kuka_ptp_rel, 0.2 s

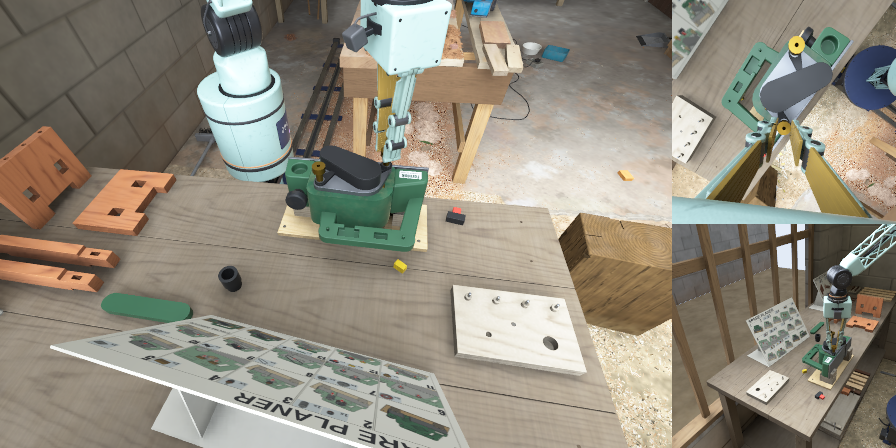R joints 45 25 102 0 53 -72, 537 -508 207, 0 0 -100, -45 89 0, 24. Torso joints 17. Camera 535 -1018 582, -13 62 -77, 99 16 -4

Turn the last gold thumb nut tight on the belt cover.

PTP_REL {A1 -0.01, A2 -0.03, A3 -0.02, A4 -0.03, A5 0.02, A6 17.49}
GRIP(0.1)
